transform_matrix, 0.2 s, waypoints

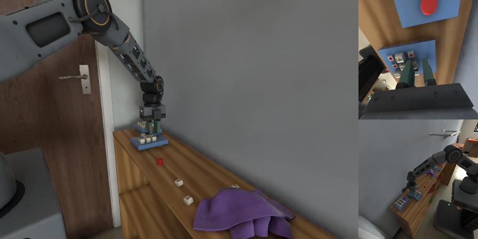R 558 229 63, 0 0 -100, 99 -14 0, 21. Base. Camera 164 -386 318, 63 72 -28, 75 -66 2
matrix: 0.144 0.990 0.001 0.558 0.990 -0.144 0.000 0.229 0.000 0.001 -1.000 0.063; gripper: 0.021
base: 0.000 0.000 0.000

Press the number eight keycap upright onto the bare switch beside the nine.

matrix: 0.143 0.990 0.001 0.561 0.990 -0.143 0.000 0.228 0.000 0.001 -1.000 0.056
